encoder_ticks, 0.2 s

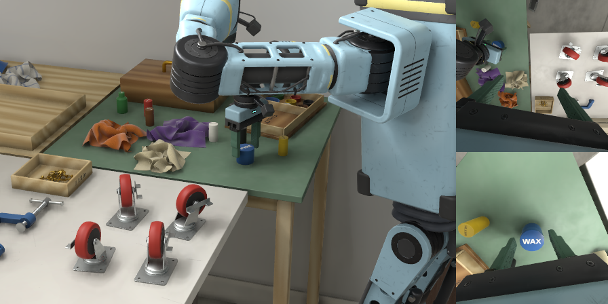R joints 70 -15 -79 56 58 -90 65, 418 142 900, 0 1 -100, -7 100 1, 66. L joints 101 66 -76 123 94 -101 71, 373 312 1154, 14 3 -99, -24 97 -1, 110. Torso joints 520. Base. Camera -774 1424 1748, 63 -64 -44, -71 -70 1
2841,1876,1152,2690,2711,1028,2786,66,3198,2797,1183,3445,3112,899,2852,110,520,0,0,2048

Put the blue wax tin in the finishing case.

2841,1876,1152,2690,2711,1028,2786,37,3198,2797,1183,3445,3112,899,2852,110,520,0,0,2048
